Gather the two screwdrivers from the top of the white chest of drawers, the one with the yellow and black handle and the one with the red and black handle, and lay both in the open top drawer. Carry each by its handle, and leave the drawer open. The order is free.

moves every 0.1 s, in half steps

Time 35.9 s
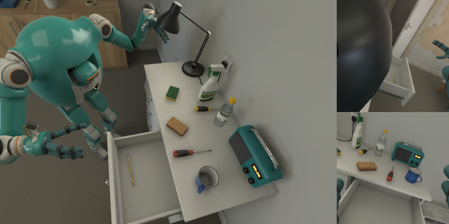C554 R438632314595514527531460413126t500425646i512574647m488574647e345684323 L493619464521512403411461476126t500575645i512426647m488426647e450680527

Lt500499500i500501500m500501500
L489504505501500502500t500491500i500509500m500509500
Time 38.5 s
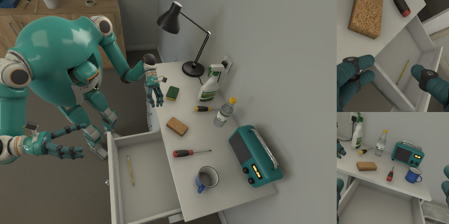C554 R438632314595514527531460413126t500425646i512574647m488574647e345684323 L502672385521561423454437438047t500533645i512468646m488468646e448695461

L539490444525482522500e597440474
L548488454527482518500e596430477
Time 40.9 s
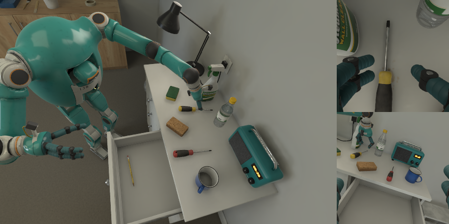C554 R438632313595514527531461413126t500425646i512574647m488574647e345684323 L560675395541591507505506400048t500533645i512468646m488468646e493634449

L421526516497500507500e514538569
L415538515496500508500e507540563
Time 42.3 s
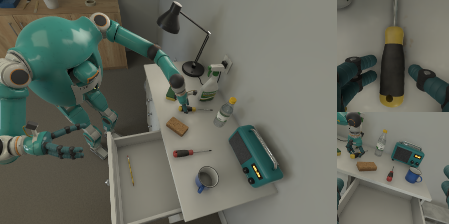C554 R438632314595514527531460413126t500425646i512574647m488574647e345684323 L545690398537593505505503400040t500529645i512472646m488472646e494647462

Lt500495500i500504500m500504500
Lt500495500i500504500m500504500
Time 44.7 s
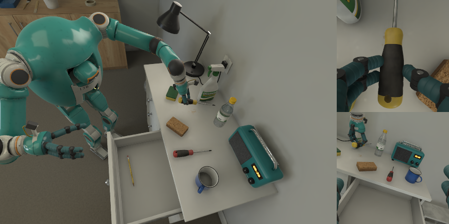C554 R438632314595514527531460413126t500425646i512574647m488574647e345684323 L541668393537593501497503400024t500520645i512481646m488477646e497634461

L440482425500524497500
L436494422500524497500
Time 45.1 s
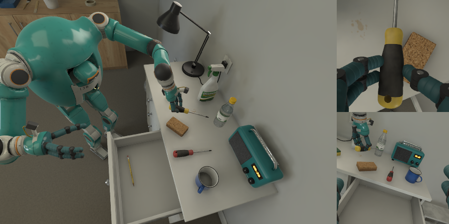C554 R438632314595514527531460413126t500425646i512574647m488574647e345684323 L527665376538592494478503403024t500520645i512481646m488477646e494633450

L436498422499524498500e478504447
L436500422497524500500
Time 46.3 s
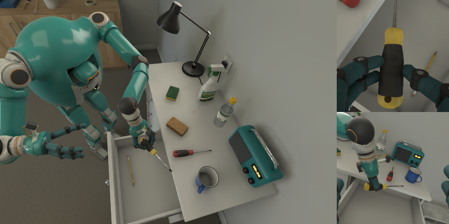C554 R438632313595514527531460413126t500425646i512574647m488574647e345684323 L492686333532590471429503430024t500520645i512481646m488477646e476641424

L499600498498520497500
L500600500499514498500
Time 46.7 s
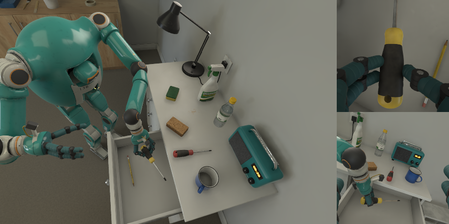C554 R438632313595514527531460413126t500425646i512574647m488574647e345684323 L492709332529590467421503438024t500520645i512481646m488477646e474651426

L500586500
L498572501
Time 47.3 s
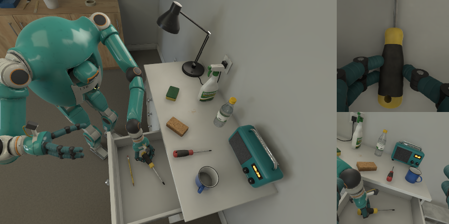C554 R438632314595514527531460413126t500425646i512574647m488574647e345684323 L492727332529590467421503438024t500520645i512481646m488477646e467658424

hold
hold
L500502500
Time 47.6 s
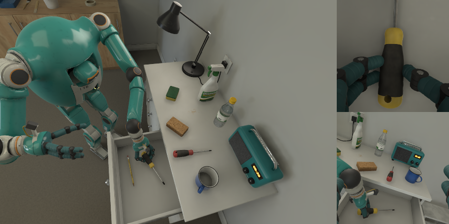C554 R438632314595514527531460413126t500425646i512574647m488574647e345684323 L492727333529590467421503438024t500520645i512481646m488477646e467658425

L500506500
L499510498
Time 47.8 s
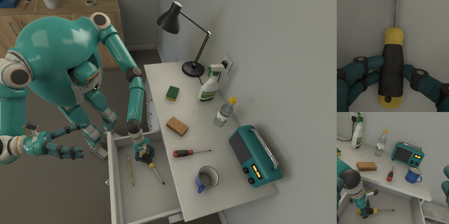C554 R438632314595514527531460413126t500425646i512574647m488574647e345684323 L492728333529590467421503438024t500520645i512481646m488477646e467658424

L499512498
L500510500
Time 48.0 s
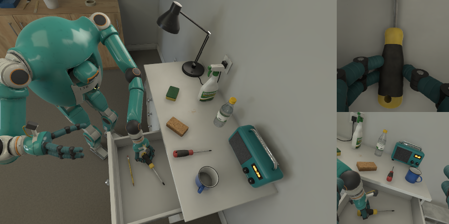C554 R438632314595514527531460413126t500425646i512574647m488574647e345684323 L492729332529590467421503438024t500520645i512481646m488477646e466659424

L500510500
L500512500
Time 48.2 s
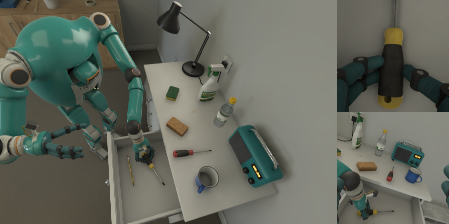C554 R438632314595514527531460413126t500425646i512574647m488574647e345684323 L492730332529589466421503438024t500520644i512480646m488477646e466659424

L500500500t500472486i500524490m500525490
L501498502
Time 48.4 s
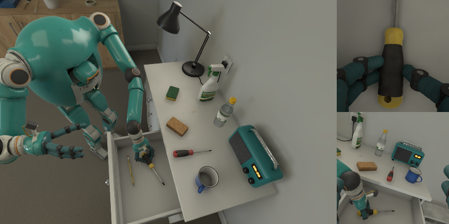C554 R438632314595514527531461413126t500425646i512574647m488574647e345684323 L492729332529590467421503438024t500520644i512481646m488477646e466659424

hold
hold
L500500500
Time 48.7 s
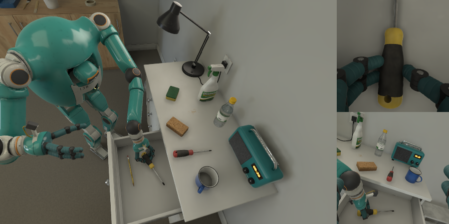C554 R438632314595514527531460413126t500425646i512574647m488574647e345684323 L492729332529590467421503438024t500520644i512481646m488477646e466659424

hold
Lt500481492i500516494m500517494
Lt500495499i500504499m500504499
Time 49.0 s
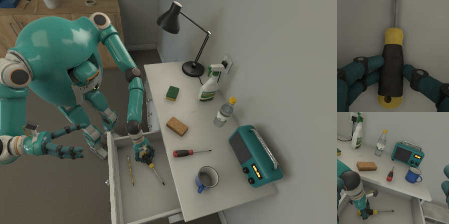C554 R438632314595514527531460413126t500425646i512574647m488574647e345684323 L492729332529590467421503438024t500520644i512480646m488477646e466659424

Lt500501500i500499500m500499500
Lt500502500i500498500m500498500
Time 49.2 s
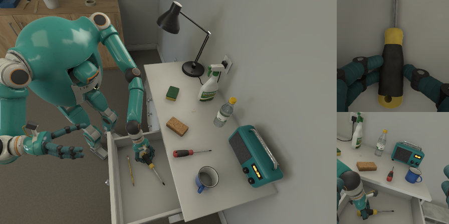C554 R438632314595514527531460413126t500425646i512574647m488574647e345684323 L492729332529590467421503438026t500521645i512480646m488477646e466659424

Lt500503500i500497500m500497500
Lt500505500i500495500m500496500
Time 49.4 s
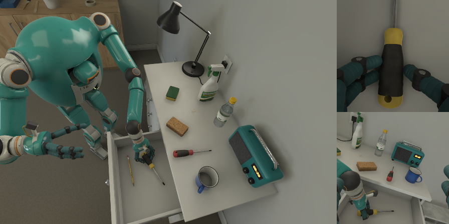C554 R438632314595514527531460413126t500425646i512574647m488574647e345684323 L492729332529590467421503438030t500523645i512478646m488475646e466659424

Lt500506500i500494500m500496500
Lm500498500
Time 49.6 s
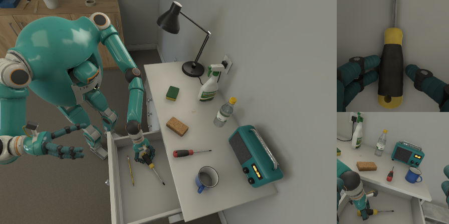C554 R438632314595514527531460413126t500425646i512574647m488574647e345684323 L492729332529590467421503438036t500526645i512474646m488472646e466659424

hold
Lm500501500
hold
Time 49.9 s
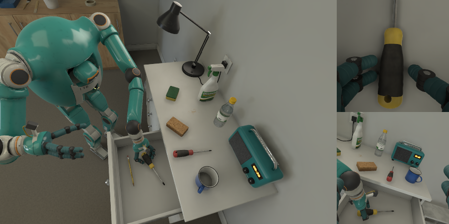C554 R438632314595514527531460413126t500425646i512574647m488574647e345684323 L492729332529590467421503438040t500529645i512472646m488472646e466659424

hold
Rt500506500i500494500m500494500 L501478502t500507500i500494500m500494500
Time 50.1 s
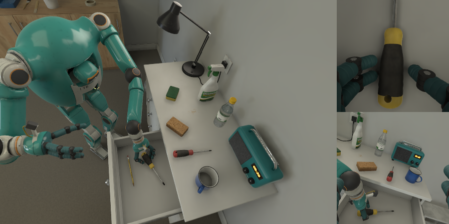C554 R438632314595514527531460413126t500425646i512573647m488573647e345684323 L492729332529590467421503438040t500529645i512472646m488472646e466659424

Rt500512500i500488500m500488500 L501452502t500515500i500485500m500485500
Rt500511500i500489500m500489500 L501428502t500522500i500478500m500478500
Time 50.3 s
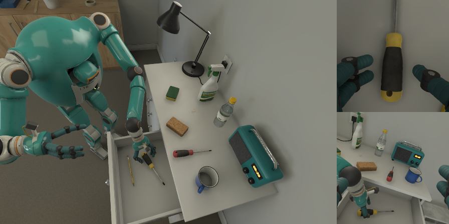C554 R438632314595514527531460413114t500434646i512565647m488565647e345684323 L492722333529589466421503438058t500538645i512463646m488464646e469657425

R503502500t500509499i500490499m500490499 L501412504
R522510504500502507500t500507500i500489500m500489500 L501404509t500510500
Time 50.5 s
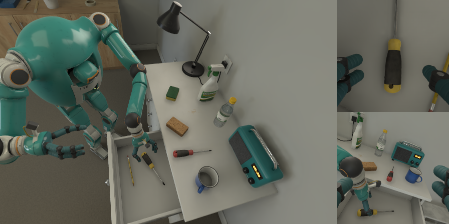C554 R438632314595515527531461413103t500439646i512559647m488559647e346684323 L492712333530589466421503438081t500550645i512451647m488452646e473653427

R547520508500506514500t500506500i500489500m500489500 L500406514502498499500i500496500
R571530511500510522500t500506500i500488500m500488500 L502410523502496499500m500498500
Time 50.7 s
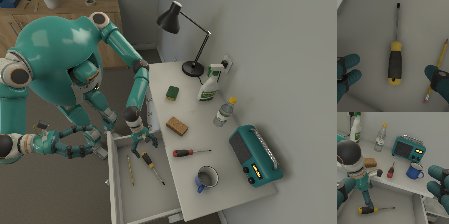C554 R445635315595521524531463412092t500443646i512552647m488552647e347682321 L492702335531589467422503438085t500551645i512449646m488450646e477649429

R586538515499512527500t500507500i500489500m500489500 L501414533501494502500e533472526
R593540518501512529500t500507500i500489500m500489500 L503418547500494500500e534478535
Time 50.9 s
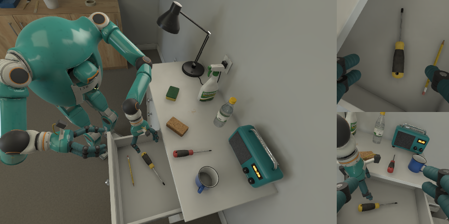C554 R455640316593531520531466411082t500447646i512545647m488545647e352680317 L492692339531589467423503436085t500552645i512449647m488449646e481646431

R595542517501514529500t500508500i500488500m500488500e576472476 L504426558500494500500
R596542516499514530500t500508500i500488500m500488500e585472482 L504436568500492500500
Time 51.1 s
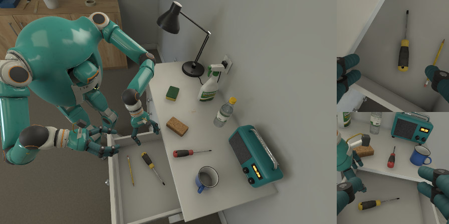C554 R465645318590541516530470409070t500451646i512539647m488539647e360676315 L492684346532589468425503434086t500552645i512449647m488449646e485643436

R596542516501514529500t500509500i500495500m500495500 L503450578503492500500
R596540516501512529500t500509500i500495500m500495500 L503460585503494500500
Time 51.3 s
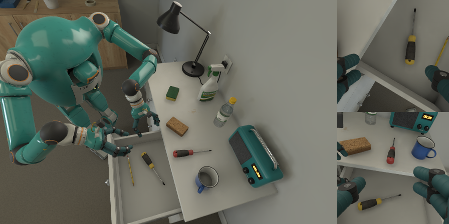C554 R476649319586550512528474408061t500456646i512535647m488535647e370673313 L493678355533589469427504432086t500552645i512449647m488449646e489642443

R596542519500512532500t500509500 L504472590500494500500
R596540519499514530500t500502499i500496499m500496499 L505484584500494500500
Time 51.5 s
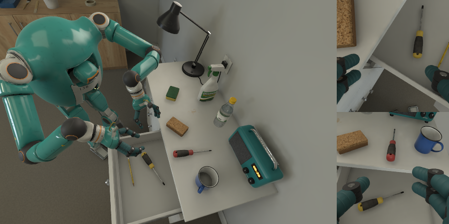C554 R486654321579560508527477407054t500462646i512533647m488533647e381669313 L493675365534589469428504430086t500552645i512449647m488449646e492641451

R596540516501514529500t500512498i500489498m500489498 L503492574501494502500
R596542516501512529500t500502500i500499500m500499500 L502496555
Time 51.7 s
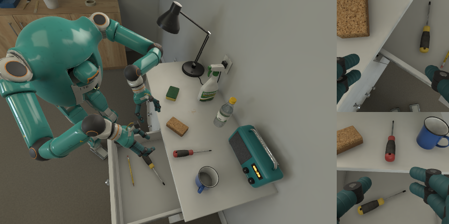C554 R494658322575566505525479405049t500463645i512530646m488530646e392665315 L493675371534589470429503429086t500552645i512449647m488449646e495641458

R597542517501512529500t500512498i500493499m500493499 L502500538503498500500
R597542517501514529500t500500501i500505501m500505501 L501500519
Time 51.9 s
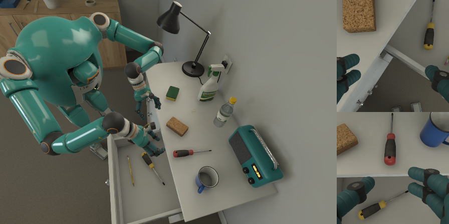C554 R508664324565576502522483404040t500470645i512527646m488527646e403660319 L494675376535589471430504429086t500552645i512449647m488449646e495642461

R595542517501514529500
R586538515501512526500
